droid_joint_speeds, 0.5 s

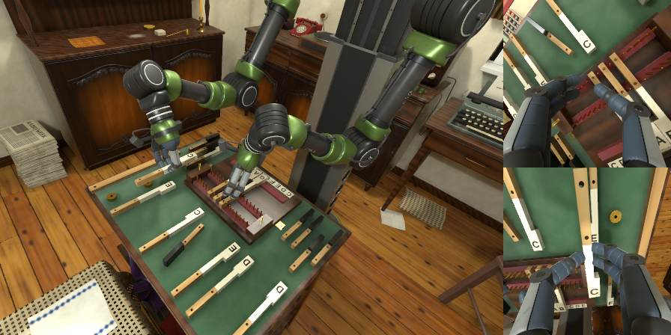R joints -1 24 91 41 -109 107, 600 -150 887, 1 -3 -100, -1 -100 3, 6, tips 0 -10 144, 12 13 146, -12 13 146. L joints -20 8 111 32 -111 70, 515 16 871, 43 -6 -90, -67 -69 -27, 20, tips 0 19 145, 12 -18 147, -12 -18 146. Torso joints 582. Base. Camera 869 364 1397, -58 -47 -66, -70 71 11

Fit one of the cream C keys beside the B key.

[-0.17, -0.35, 0.54, -0.05, -0.07, 0.23, 1.00, 0.000, 0.000, 0.000, 0.000, 0.000, 0.000, 0.000, 0.000, 0.000, -0.04, 0.12, -0.21, -0.78, -0.04, -1.50, 0.84, 0.000, 0.000, 0.000, 0.000, 0.000, 0.000, 0.000, 0.000, 0.000, 0.000, 0.000, 0.000, 0.000]
